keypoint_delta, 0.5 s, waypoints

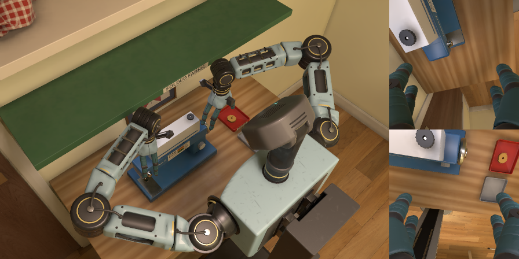R 90 1025 806, 0 100 2, 66 -1 76, 112, tips 19 -66 131, 19 66 131, -19 64 132, -19 -64 132. L -167 1025 617, -13 99 4, 34 9 -94, 112, tips 19 66 131, 19 -65 131, -19 -64 132, -19 64 132. Base. Camera 1349, 0 81 58, 100 0 0

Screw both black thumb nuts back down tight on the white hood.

R583477489516499483516500483t500500500i500501500m500502500r500499500 L501478415512490484512511485t500500500i500499500m500499500r500501500 B500500500
